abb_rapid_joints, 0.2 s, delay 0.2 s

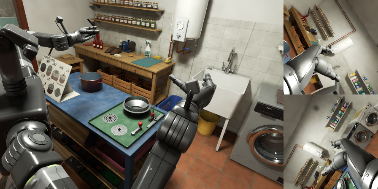R joints 52 67 -5 103 -81 43 -95, 489 -335 1398, 36 92 15, 93 -36 1, 96, tips 15 -12 123, 21 106 124, 4 106 125, -13 107 122, -28 104 102. L joints 19 120 20 138 -140 76 7, 399 349 1431, 97 -18 17, -19 -98 0, 96, tips 15 12 123, 21 -106 124, 4 -106 125, -13 -107 122, -28 -104 102. Torso joints 312. Base. Camera 105 -665 1591, 47 74 -48, 86 -50 8
T_ROB_R: MoveAbsJ [52.3,67.4,-4.9,102.5,-81.3,43.0,-95.4], vmax, fine, tool0;
T_ROB_R: g_MoveTo 96.0;
T_ROB_R: Set_thumb [14.9,-12.0,123.1];
T_ROB_R: Set_index [21.1,105.6,124.2];
T_ROB_R: Set_middle [3.9,106.3,125.3];
T_ROB_R: Set_ring [-12.5,106.7,121.6];
T_ROB_R: Set_little [-28.1,104.4,102.2];
T_ROB_L: MoveAbsJ [18.8,120.1,20.2,137.5,-139.9,75.6,6.5], vmax, fine, tool0;
T_ROB_L: g_MoveTo 96.0;
T_ROB_L: Set_thumb [15.0,12.0,123.1];
T_ROB_L: Set_index [21.1,-105.6,124.2];
T_ROB_L: Set_middle [3.9,-106.2,125.3];
T_ROB_L: Set_ring [-12.6,-106.9,121.5];
T_ROB_L: Set_little [-28.2,-104.4,102.2];
Set_torso [312.2];
Set_base [0.0,0.0,0.0];

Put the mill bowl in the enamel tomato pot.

T_ROB_R: MoveAbsJ [52.5,67.4,-5.1,102.7,-81.5,42.9,-95.1], vmax, fine, tool0;
T_ROB_L: MoveAbsJ [19.1,119.8,20.0,137.6,-140.0,75.6,6.3], vmax, fine, tool0;
Set_base [3.0,-7.7,-3.0];
